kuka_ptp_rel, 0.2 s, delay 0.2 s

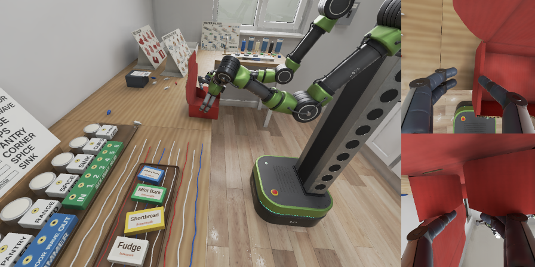R joints 8 14 80 72 -47 -170, 661 -88 75, 21 96 -20, -97 22 5, 42, tips 0 -30 145, 12 29 147, -12 29 147. L joints 0 23 95 43 -95 92, 664 136 86, 38 -5 -92, -6 -100 3, 39, tips 0 27 145, 12 -28 147, -12 -28 147. Torso joints 550. Base. Camera 637 887 506, 4 -79 -62, -100 -8 4

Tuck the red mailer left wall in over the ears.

R: PTP_REL {A1 -0.38, A2 -0.76, A3 3.66, A4 -2.54, A5 -0.52, A6 3.74}
R: GRIP(51.9)
R: SET_thumb({thumb_x 0.0, thumb_y -4.8, thumb_z -0.2})
R: SET_index({index_x 0.0, index_y 4.0, index_z 0.0})
R: SET_middle({middle_x 0.0, middle_y 4.4, middle_z 0.0})
L: PTP_REL {A1 -3.37, A2 0.71, A3 3.25, A4 -3.50, A5 -1.14, A6 2.65}
L: GRIP(43.9)
L: SET_thumb({thumb_x 0.0, thumb_y 1.4, thumb_z 0.4})
